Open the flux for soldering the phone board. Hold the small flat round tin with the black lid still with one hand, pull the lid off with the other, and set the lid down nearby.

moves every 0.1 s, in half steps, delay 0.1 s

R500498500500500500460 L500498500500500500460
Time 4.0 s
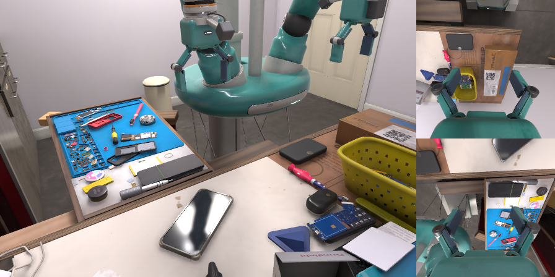C529 R496548398500600500414500448096e477462461 L583543421500600500586500551096e595473491

R488504497500500500460 L497498499501498502500
R471512490500500500460 L493500499501496506500
R448522481500500500460 L487504495503492512500
R430532474500500500469 L483508493506488517500
R415538468 L480510490506486522500
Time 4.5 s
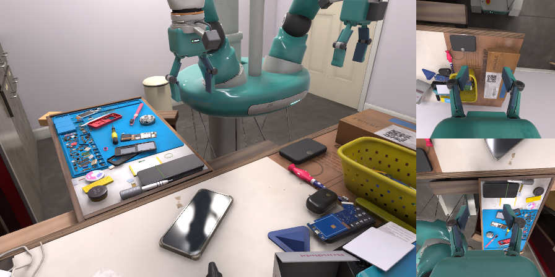C529 R488552395500600500414500448063e476464459 L581544421494600502583504555062e595474490

R410542466 L480510490507484523500
R410542466 L478510491507484523500
R411544468 L477510489507484523500
R411544468 L477510489507482523500
R412546465 L478510491507482523500
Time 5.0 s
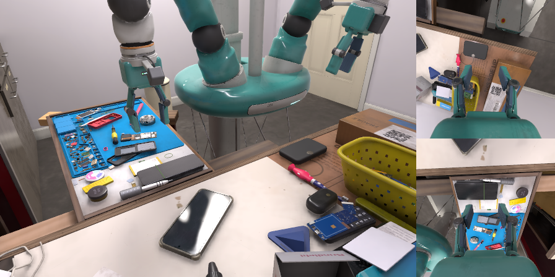C529 R465564385501600501414501448052e470471449 L575548417472596506572517568056e597479485

R413550467 L478508491507484523500
R415554468 L477508489508484525500
R421556470 L477508489507484523500
R429556473 L482508491505486520500
R443548479 L486506494503488516500
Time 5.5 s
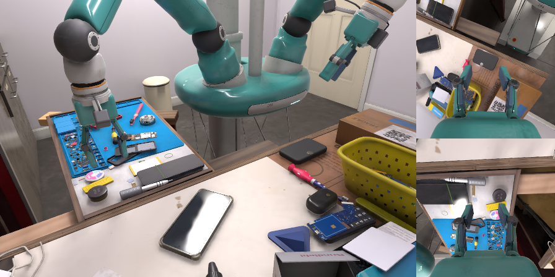C529 R442579376501600501414501448052e462486438 L569551414451587506556526579056e600484482

R460536486 L489504496503492512500
R479520493 L493500499501496506500
R494506496 L498498501
R499498498
hold
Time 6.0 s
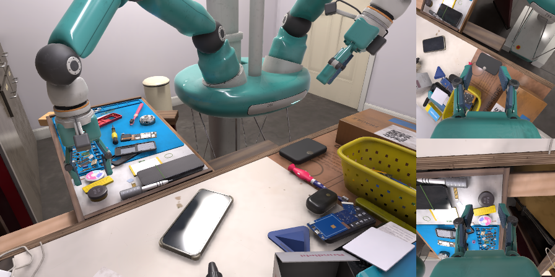C529 R435586373500600500414500448052e458495433 L568552414445583504549528582056e602486481

hold
hold
hold
R501494502 L498494501
hold
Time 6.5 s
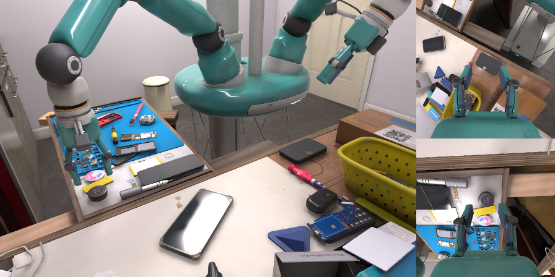C529 R435586373500600500414500448052e458495433 L568552414445583504549528582056e602486481

hold
hold
R498512501
R498528501
R500536500
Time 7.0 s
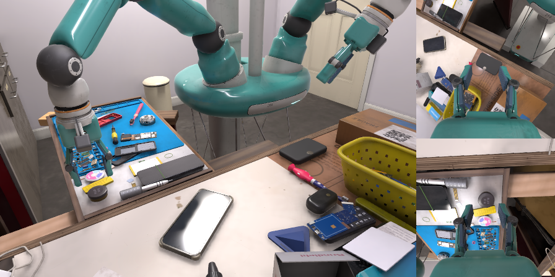C529 R435588373500600500414500448052e458495433 L568551414445583504549529582056e602485481

R500534500
R498526501
R499518503
hold
R500500500
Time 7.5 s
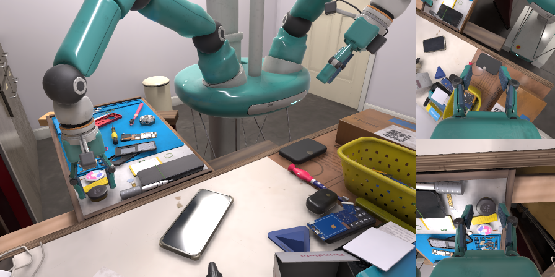C529 R435595373500600500414500448052e457500431 L567551413445583504549528582056e602485481

hold
R500498500500500500460
R501498502500500500460
R499498503500500500460
R498496501500500500460
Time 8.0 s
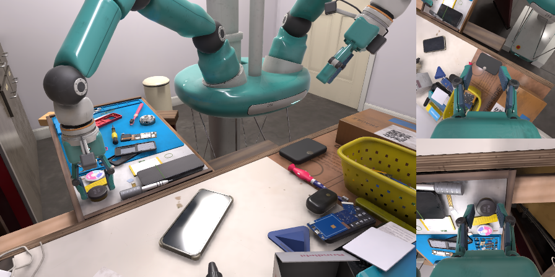C529 R435596373500600500414500448042e457500430 L568551413445583504549528582056e602485481

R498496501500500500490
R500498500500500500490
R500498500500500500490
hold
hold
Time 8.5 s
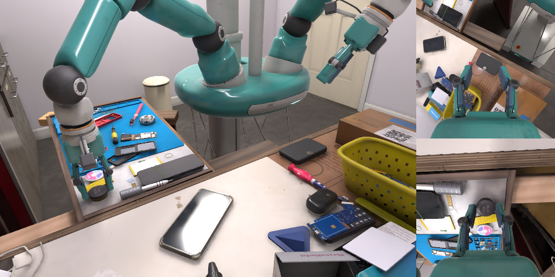C529 R435596373500600500414500448041e457500430 L568551413445583504549528582056e602485481

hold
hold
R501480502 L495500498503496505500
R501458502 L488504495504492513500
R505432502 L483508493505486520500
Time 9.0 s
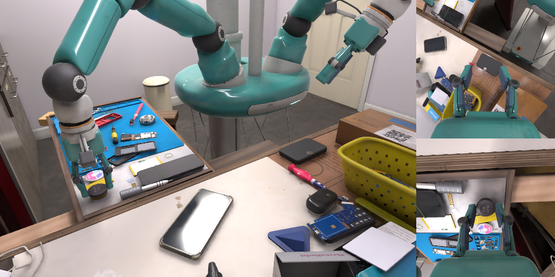C529 R435593373500600500414500448041e457499431 L567552413442582504547529583056e602486481

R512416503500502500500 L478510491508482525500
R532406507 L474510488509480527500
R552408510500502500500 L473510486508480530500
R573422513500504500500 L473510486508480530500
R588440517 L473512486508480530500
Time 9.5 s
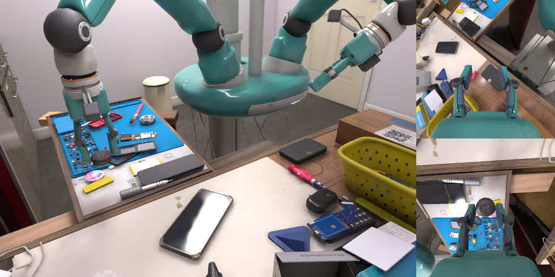C529 R443571375499600500414499450042e462486437 L560555410424565498525531592056e605490478

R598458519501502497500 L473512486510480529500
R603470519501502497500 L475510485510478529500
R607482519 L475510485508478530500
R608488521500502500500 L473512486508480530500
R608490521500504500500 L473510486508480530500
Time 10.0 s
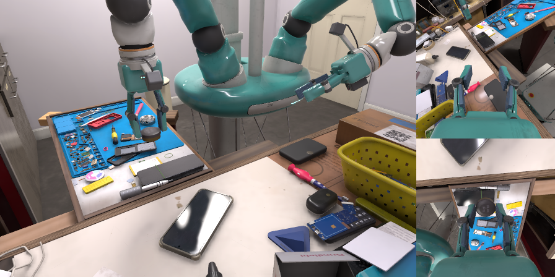C529 R471562380500600500412500452041e471474445 L553559406411543487498527596056e607496476

R607490519 L475510485508478530500
R607490519501502497500 L475510485509478527500
R608490521501502497500 L475512485509480527500
R608490521499504498500 L473510486508480530500
R606490521 L475510485508480530500
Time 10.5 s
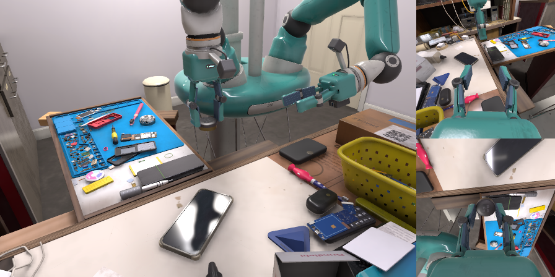C529 R500560386499600500411500454041e480470447 L546562401406520471474515595056e608502472

R603490519 L478510486507480528500
R596492518501502497500 L479508488508482525500
R573494513 L482508491507486519500
R549494509 L488504493504490513500
R523496506
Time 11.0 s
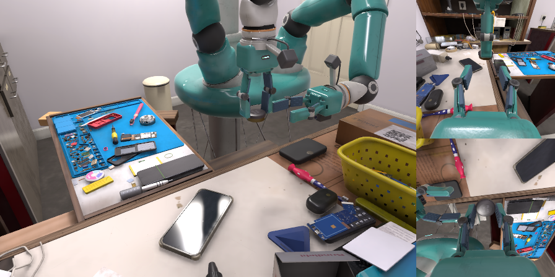C529 R524559390500600500410500456041e490469445 L541565398410502457457501590056e605509468

R506496504
hold
hold
hold
hold
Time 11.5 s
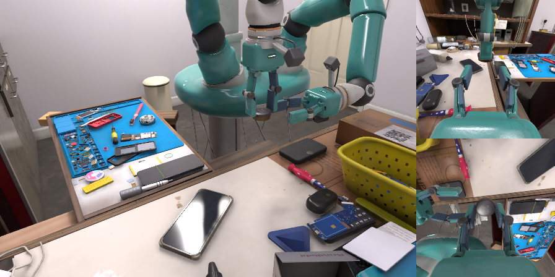C529 R526559391500600500410500456041e491469445 L541566397410500456456500590056e604510468

L480498492
L463498483
L449500478
L448498476
L455498482
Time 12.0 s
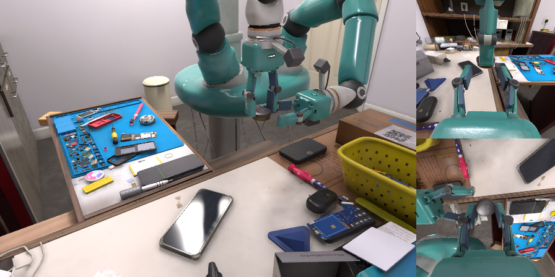C529 R526559390500600500410500456041e491469445 L532566393410500457457500590056e599512466

L471496487
L487498495
hold
hold
L500496500498500501460
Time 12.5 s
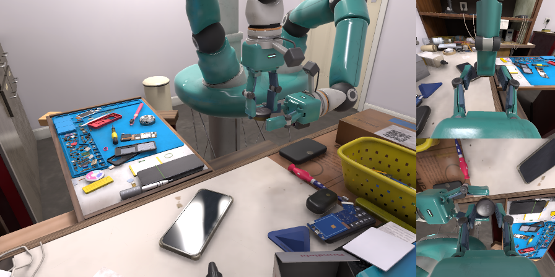C529 R526558391500600500410500456041e491469445 L527566391410500456456500590056e594514464

L500496500498500501460
L500498500500500500460
hold
L499498503500500500460
L499496503500500500462
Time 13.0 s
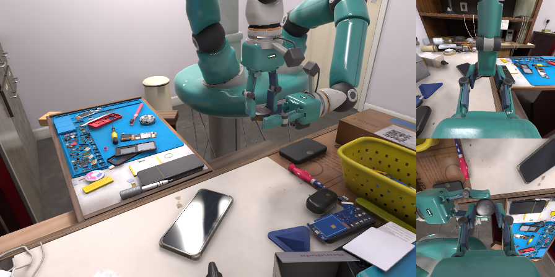C529 R526559391500600500410500456041e491469445 L527566391410500456456500590038e594514464

hold
hold
hold
hold
R500488500
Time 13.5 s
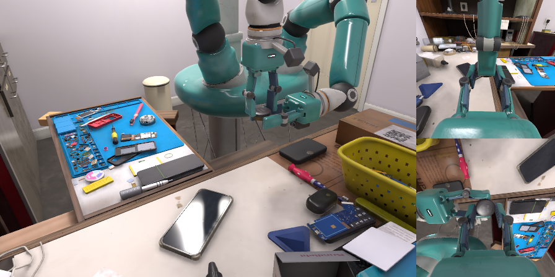C529 R526558391500600500410500456041e491469445 L527566391410500456456500590037e594514464

R500480500
R500474500
R500470500
R499474503
R499476503 L500498500
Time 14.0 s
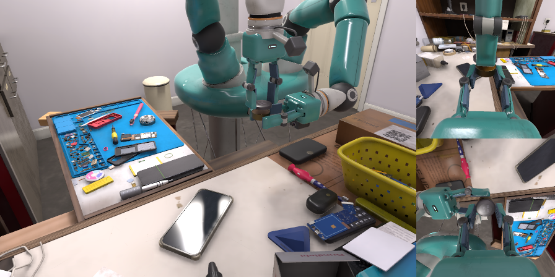C529 R526554390501600500410500456041e491468447 L527566391410500456456500590037e594514464

R498476501
R500478500
R500486500
hold
hold
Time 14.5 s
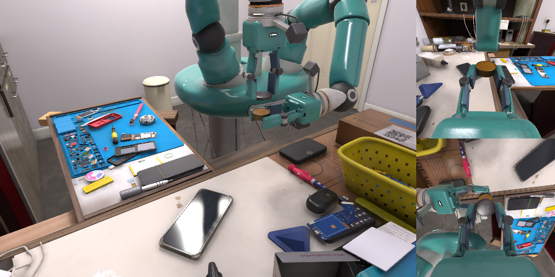C529 R526549390500600500410500456041e490467448 L527566391410500456456500590037e594514464

hold
hold
hold
R499498503
hold
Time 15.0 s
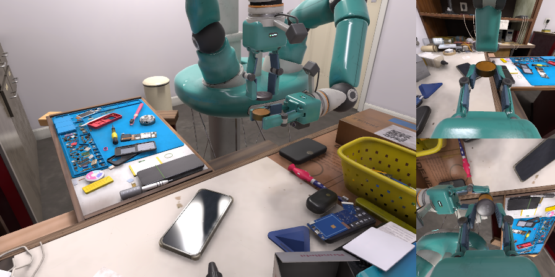C529 R526549390500600500410500456041e490467448 L527566391410500456456500590037e594514464

hold
hold
R482498491
R462500481
R439504467
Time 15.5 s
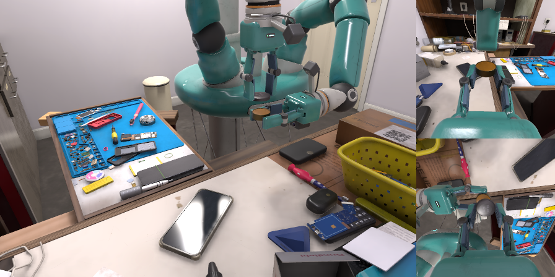C529 R524549389500600500410500456041e490467448 L527566391410500456456500590037e594514464

R426506458501498502500
R417506454
R412504452498496501500
R411504450
R412506452498498501500
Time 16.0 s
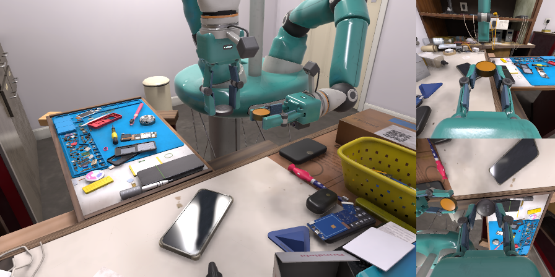C529 R503551377501600500411501454041e484471444 L527566391410500456456500590037e594514464

R412510452501498502500
R414516451501496502500
R417530454498496501500
R421542456
R431558463498498501500
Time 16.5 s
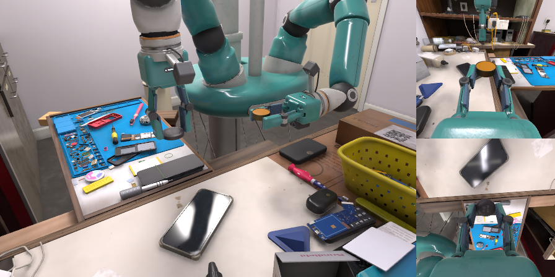C529 R480557364501600500413501451041e479481434 L527566391410500456456500590037e594514464

R442570468
R456582475498498501500
R466590481498496501500
R479592488
R488588493
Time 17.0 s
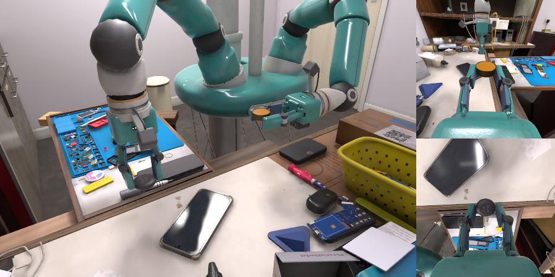C529 R467579356500600500414500449041e474496424 L527566391410500456456500590037e594514464

R494572496498498501500
R497554499
R499534503
R501520502500500500510
R500506500500500500506
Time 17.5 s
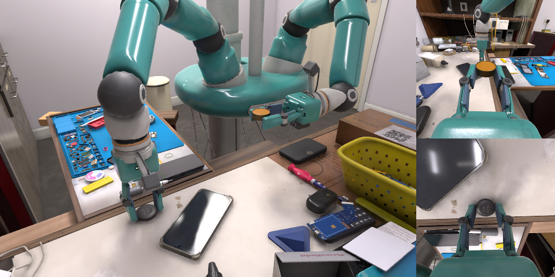C529 R466595355500600500414500448041e472505420 L527566391410500456456500590037e594514464

hold
hold
hold
hold
hold
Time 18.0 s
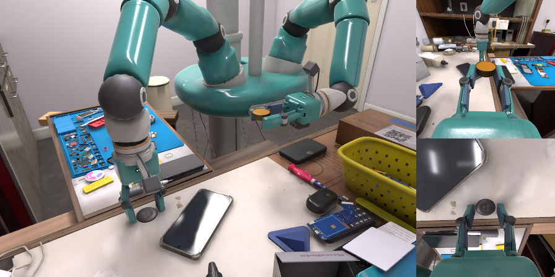C529 R466596355500600500414500448047e472506420 L527566391410500456456500590037e594514464

hold
R499476503
R499452503500500500505
R504424503500502500500
R506406504
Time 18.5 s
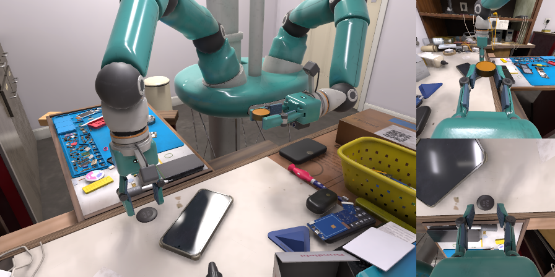C529 R466589355500600500414500448047e472503421 L527566391410500456456500590037e594514464

R512396507500502500500
R520394513
R532398520502504499500
R542404526
R556418533500502500500
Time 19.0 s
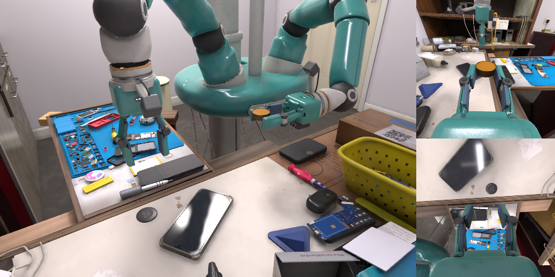C529 R472562359500600500413500451052e475490428 L527566391410500456456500590037e594514464

R569430540500502500500
R579450548
R587468551502504499500
R591484554
R593494553500502500500
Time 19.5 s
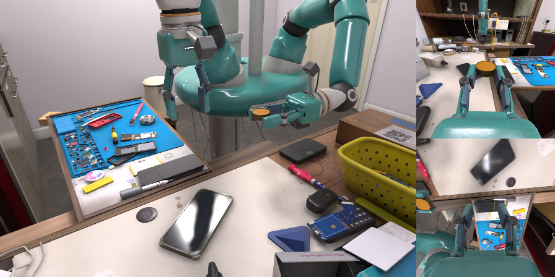C529 R492549371500600500412500453052e481475439 L527566391410500456456500590037e594514464

R593500553499502498500
R591502554501504497500
R591508554
R588514553502502499500
R572528543500502500500
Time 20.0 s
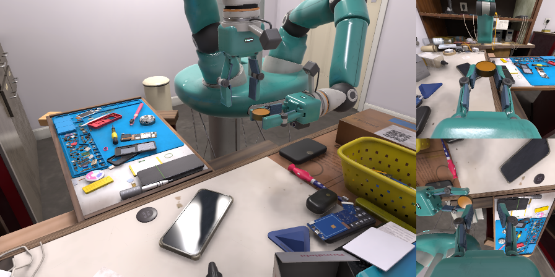C529 R517550385500600500411500455052e487469446 L527566391410500456456500590037e594514464

R550538529
R525536515
R507526505
R499512503
R498502501
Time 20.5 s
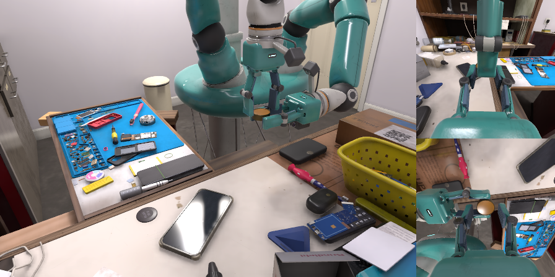C529 R526559391499600500410499456052e491469445 L527566391410500456456500590037e594514464

hold
R498496501500500500460
R498496501500500500460
R500498500500500500460
R500498500500500500460
R500498500500500500460
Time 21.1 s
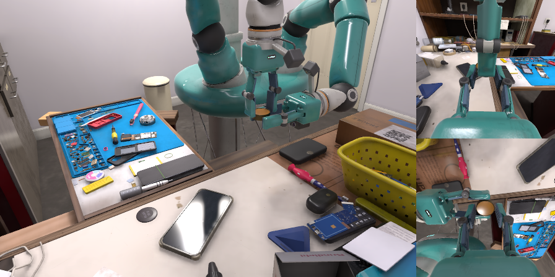C529 R526559391500600500410500456038e491469445 L527566391410500456456500590037e594514464

hold
hold
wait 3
L501496502500500500519
hold
hold
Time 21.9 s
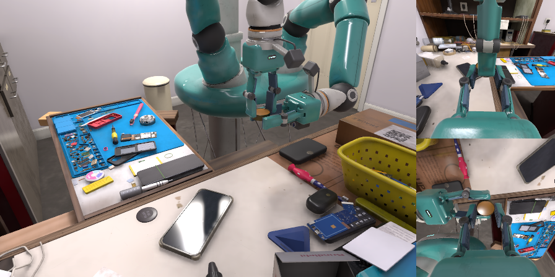C529 R526559391500600500410500456037e491469445 L527566391410500456456500590037e594514464

hold
hold
R499496503 L498498501
R490496498 L504498503
R471498490 L513498509
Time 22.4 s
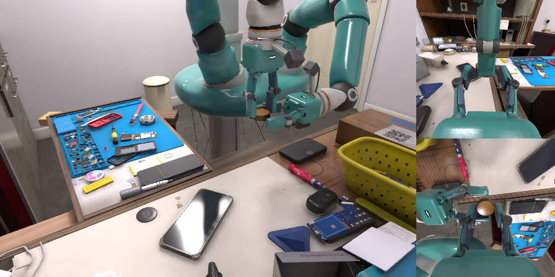C529 R526559391500600500410500456037e491469445 L527566391410500456456500590056e594514464

R446500482 L527498514500500500540
R423500480 L536498518
R408502480500498500500 L541498520
R400504482 L539496521
R396504484500498500500 L533498517
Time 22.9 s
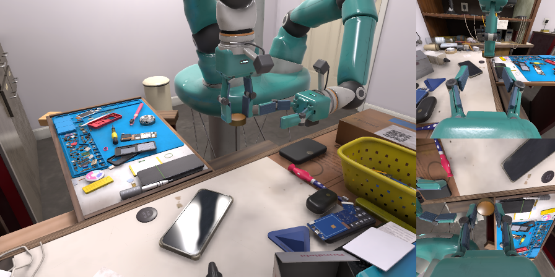C529 R510560386500600500411500455037e485470445 L535566395410500456456500590076e600512466

R395504485 L525498515
R396504484498498501500 L515496508
R397504486499496503500 L506498504
R397504486
R397506486500498500500
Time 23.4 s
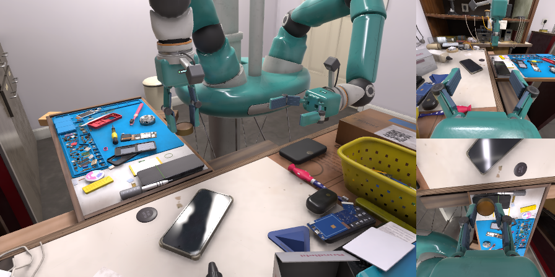C529 R482562381500600500412500453037e476472446 L541566398410500456456500590096e604510468

R396508484500498500500
R396512484499496503500
R400520487
R404530487498498501500
R413546487500498500500
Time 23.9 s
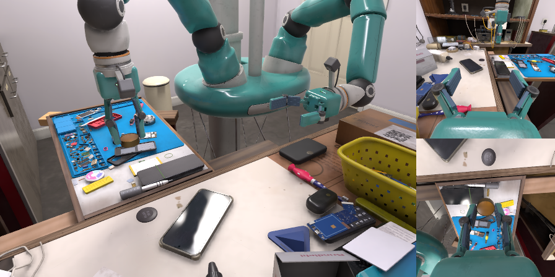C529 R455565377500600500413500451037e467479442 L541566398410500456456500590096e604510468

R422562487
R439576490498498501500
R457586494498496501500
R477584498
R491570500
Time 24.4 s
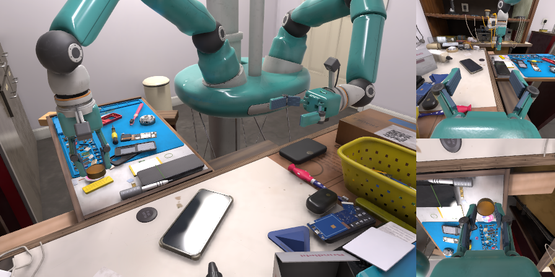C529 R436584373501600500414501449037e458493434 L541566398410500456456500590096e604510468

R498546501
R498528501
R498514501
hold
R501500502
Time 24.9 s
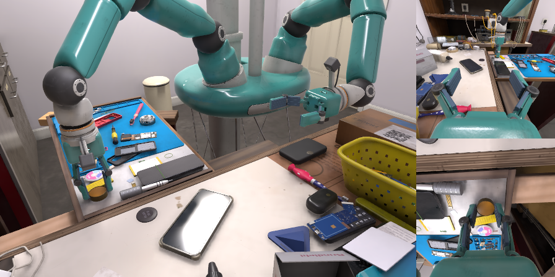C529 R434596373500600500414500449037e456500430 L541566398410500456456500590096e604510468

hold
hold
R501500502500500500510
R501500502500500500509
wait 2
R500488500
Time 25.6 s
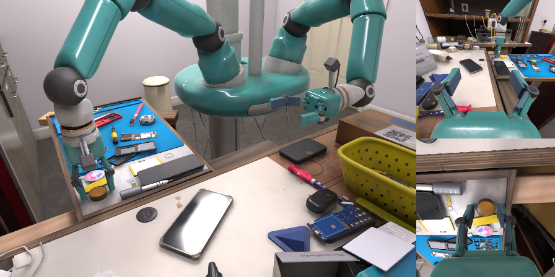C529 R434596373500600500414500449046e456500430 L541566397410500456456500590096e604510468

R500476500
R500458500
R501442502
R500432500500500500540
R498426501500500500540
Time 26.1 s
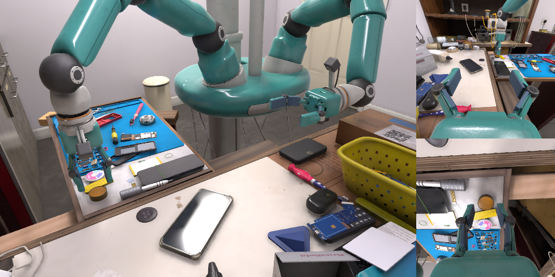C529 R435589373500600500414500449046e457496432 L541566397410500456456500590096e604510468

R498432501500500500540
R500448500500500500540
R500470500
R500488500
hold
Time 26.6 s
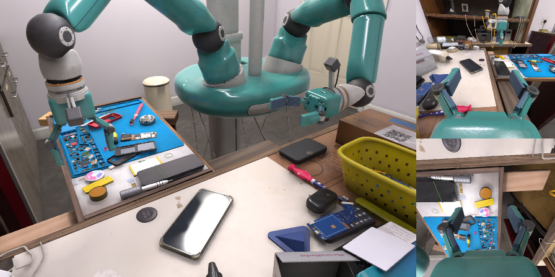C529 R434574373500600500414500449094e459490436 L541566398410500456456500590096e604510468

hold
hold
hold
hold
hold
